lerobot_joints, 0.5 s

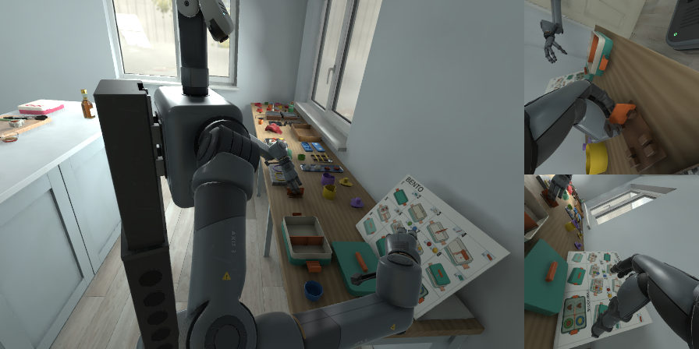R joints -29 51 13 106 -58 31 75, 487 -387 199, 66 0 -75, 53 70 48, 96, tips 17 -13 122, 29 106 123, 6 107 125, -18 107 121. L joints 35 60 -63 69 -43 48 35, 578 233 42, 51 -19 -84, 35 94 0, 20, tips 17 -28 123, 25 -65 124, 6 -65 124, -13 -40 67. Torso joints 707. Base. Camera -87 -640 669, 42 78 -46, 90 -43 8
{"right_j1.pos": -29.4, "right_j2.pos": 51.4, "right_j3.pos": 12.7, "right_j4.pos": 106.0, "right_j5.pos": -57.7, "right_j6.pos": 31.0, "right_j7.pos": 75.2, "right_grip.pos": 100, "right_thumb_x.pos": 16.8, "right_thumb_y.pos": -12.7, "right_thumb_z.pos": 121.9, "right_index_x.pos": 29.1, "right_index_y.pos": 106.0, "right_index_z.pos": 123.5, "right_middle_x.pos": 5.6, "right_middle_y.pos": 107.0, "right_middle_z.pos": 124.6, "right_ring_x.pos": -18.0, "right_ring_y.pos": 106.8, "right_ring_z.pos": 121.1, "left_j1.pos": 35.4, "left_j2.pos": 60.1, "left_j3.pos": -63.4, "left_j4.pos": 68.6, "left_j5.pos": -43.2, "left_j6.pos": 48.0, "left_j7.pos": 35.0, "left_grip.pos": 21, "left_thumb_x.pos": 16.8, "left_thumb_y.pos": -28.3, "left_thumb_z.pos": 123.4, "left_index_x.pos": 25.2, "left_index_y.pos": -65.0, "left_index_z.pos": 124.4, "left_middle_x.pos": 5.6, "left_middle_y.pos": -65.0, "left_middle_z.pos": 124.5, "left_ring_x.pos": -13.1, "left_ring_y.pos": -40.3, "left_ring_z.pos": 66.7, "t1.pos": 707.2, "forward.pos": 0.0, "left.pos": 0.0, "turn_left.pos": 0.0}

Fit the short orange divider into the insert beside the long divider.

{"right_j1.pos": -29.4, "right_j2.pos": 51.5, "right_j3.pos": 12.7, "right_j4.pos": 105.9, "right_j5.pos": -57.7, "right_j6.pos": 31.0, "right_j7.pos": 75.2, "right_grip.pos": 100, "right_thumb_x.pos": 16.8, "right_thumb_y.pos": -12.7, "right_thumb_z.pos": 121.9, "right_index_x.pos": 29.1, "right_index_y.pos": 105.9, "right_index_z.pos": 123.5, "right_middle_x.pos": 5.6, "right_middle_y.pos": 107.0, "right_middle_z.pos": 124.6, "right_ring_x.pos": -18.0, "right_ring_y.pos": 106.8, "right_ring_z.pos": 121.1, "left_j1.pos": 35.4, "left_j2.pos": 60.1, "left_j3.pos": -63.4, "left_j4.pos": 68.7, "left_j5.pos": -43.2, "left_j6.pos": 48.0, "left_j7.pos": 35.0, "left_grip.pos": 12, "left_thumb_x.pos": 16.9, "left_thumb_y.pos": -32.3, "left_thumb_z.pos": 123.1, "left_index_x.pos": 24.9, "left_index_y.pos": -61.6, "left_index_z.pos": 124.5, "left_middle_x.pos": 5.6, "left_middle_y.pos": -60.3, "left_middle_z.pos": 124.2, "left_ring_x.pos": -13.1, "left_ring_y.pos": -40.8, "left_ring_z.pos": 66.5, "t1.pos": 707.2, "forward.pos": 0.1, "left.pos": 0.0, "turn_left.pos": 0.0}
